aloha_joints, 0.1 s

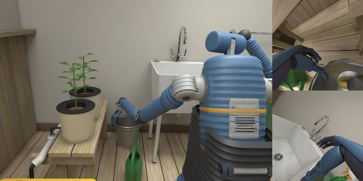R joints 93 44 -29 126 66 -91 35, 675 -179 1019, 35 19 -92, 80 44 40, 116, tips 15 -27 139, 23 111 142, 6 111 142, -11 112 137. L joints 61 21 6 44 -13 -99 112, 837 661 271, 11 -13 -99, 68 -71 17, 50, tips 15 -9 144, 23 -73 142, 6 -74 142, -11 -75 138. Torso joints 95. Camera -955 563 1244, 94 -4 -33, -3 -100 3
[1.057, 0.373, 0.109, 0.769, -0.219, -1.724, 1.963, 0.43, 0.015, -0.009, 0.144, 0.023, -0.073, 0.142, 0.006, -0.074, 0.142, -0.011, -0.075, 0.138, 1.624, 0.764, -0.502, 2.206, 1.145, -1.587, 0.616, 1.00, 0.015, -0.027, 0.139, 0.023, 0.111, 0.142, 0.006, 0.111, 0.142, -0.011, 0.112, 0.137, 0.095]

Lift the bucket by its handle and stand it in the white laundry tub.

[1.092, 0.367, 0.093, 0.640, -0.233, -1.634, 1.975, 0.43, 0.015, -0.009, 0.143, 0.023, -0.073, 0.142, 0.006, -0.074, 0.142, -0.011, -0.075, 0.138, 1.625, 0.764, -0.502, 2.206, 1.145, -1.588, 0.616, 1.00, 0.015, -0.027, 0.139, 0.023, 0.111, 0.142, 0.006, 0.111, 0.142, -0.011, 0.111, 0.137, 0.095]
